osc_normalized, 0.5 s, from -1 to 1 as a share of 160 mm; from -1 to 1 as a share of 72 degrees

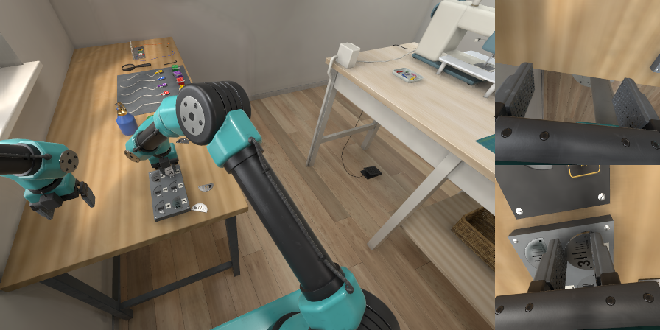R 705 45 39, 9 0 -100, 1 -100 0, 31. L 548 307 150, 0 0 -100, 0 -100 0, 94. Camera 44 -29 700, 63 -24 -74, -36 -93 0

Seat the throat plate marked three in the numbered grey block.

[-0.002, -0.011, -0.048, 0.000, 0.000, 0.000, 0.57, 0.000, 0.000, 0.000, 0.000, 0.000, 0.000, -1.00]
